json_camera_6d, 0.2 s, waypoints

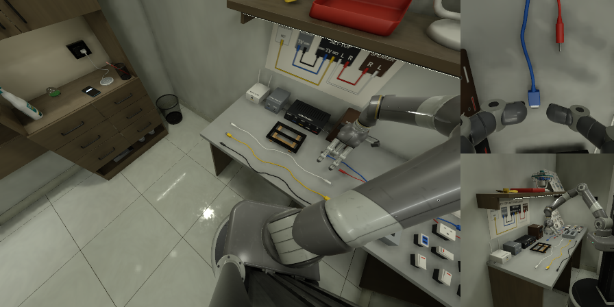R 540 -17 791, -3 54 84, -70 59 -40, 22, tips 0 -24 158, 30 124 157, 0 21 160, -30 124 157. Base. Camera 741, 0 -51 -86
{"arm": {"position": [0.540, -0.017, 0.791], "rotation": [0.709, 0.605, -0.362, -0.705, 0.588, -0.396], "gripper": 0.022, "thumb": [0.000, -0.024, 0.158], "index": [0.030, 0.124, 0.157], "middle": [0.000, 0.021, 0.160], "ring": [-0.030, 0.124, 0.157]}, "base": [0.000, 0.000, 0.000]}

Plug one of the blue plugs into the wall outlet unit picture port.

{"arm": {"position": [0.544, -0.017, 0.793], "rotation": [0.709, 0.604, -0.364, -0.705, 0.591, -0.392], "gripper": 0.022, "thumb": [0.000, -0.024, 0.158], "index": [0.030, 0.124, 0.157], "middle": [0.000, 0.021, 0.160], "ring": [-0.030, 0.124, 0.157]}, "base": [0.000, 0.000, 0.000]}
